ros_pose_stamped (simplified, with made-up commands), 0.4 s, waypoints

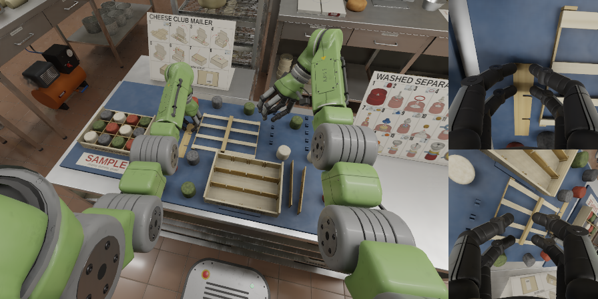R 622 -28 184, -26 43 -87, -43 75 50, 24, tips 18 -20 147, 18 20 146, -18 20 147, -18 -20 146. L 639 280 28, 0 0 -100, 2 -100 0, 16, tips 18 15 146, 18 -17 146, -18 -17 146, -18 18 146. Base. Head 12 56. Camera 105 15 707, 54 12 -83, 21 -98 0
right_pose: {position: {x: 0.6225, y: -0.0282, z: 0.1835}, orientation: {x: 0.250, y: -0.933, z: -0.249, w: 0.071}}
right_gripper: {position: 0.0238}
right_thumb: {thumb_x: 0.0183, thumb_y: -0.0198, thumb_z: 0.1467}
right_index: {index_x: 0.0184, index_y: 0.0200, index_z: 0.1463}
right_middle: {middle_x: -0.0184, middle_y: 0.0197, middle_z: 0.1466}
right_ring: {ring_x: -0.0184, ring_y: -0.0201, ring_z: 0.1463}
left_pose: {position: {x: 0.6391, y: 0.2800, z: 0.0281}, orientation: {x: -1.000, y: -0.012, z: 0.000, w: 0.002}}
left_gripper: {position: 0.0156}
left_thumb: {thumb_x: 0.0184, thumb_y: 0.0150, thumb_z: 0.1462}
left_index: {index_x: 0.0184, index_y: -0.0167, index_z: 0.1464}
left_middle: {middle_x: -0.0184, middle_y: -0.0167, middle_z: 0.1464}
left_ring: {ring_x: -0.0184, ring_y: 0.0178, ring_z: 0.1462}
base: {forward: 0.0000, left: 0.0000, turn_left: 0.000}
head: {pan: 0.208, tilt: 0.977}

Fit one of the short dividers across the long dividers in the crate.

right_pose: {position: {x: 0.6228, y: -0.0282, z: 0.1834}, orientation: {x: 0.250, y: -0.933, z: -0.250, w: 0.071}}
right_gripper: {position: 0.0237}
right_thumb: {thumb_x: 0.0183, thumb_y: -0.0198, thumb_z: 0.1460}
right_index: {index_x: 0.0184, index_y: 0.0201, index_z: 0.1463}
right_middle: {middle_x: -0.0184, middle_y: 0.0198, middle_z: 0.1465}
right_ring: {ring_x: -0.0184, ring_y: -0.0202, ring_z: 0.1463}
left_pose: {position: {x: 0.6384, y: 0.2794, z: 0.0449}, orientation: {x: -1.000, y: -0.012, z: 0.000, w: 0.001}}
left_gripper: {position: 0.0007}
left_thumb: {thumb_x: 0.0184, thumb_y: 0.0072, thumb_z: 0.1433}
left_index: {index_x: 0.0184, index_y: -0.0042, index_z: 0.1419}
left_middle: {middle_x: -0.0184, middle_y: -0.0037, middle_z: 0.1419}
left_ring: {ring_x: -0.0184, ring_y: 0.0049, ring_z: 0.1417}
base: {forward: 0.0001, left: 0.0001, turn_left: 0.000}
head: {pan: 0.211, tilt: 0.977}
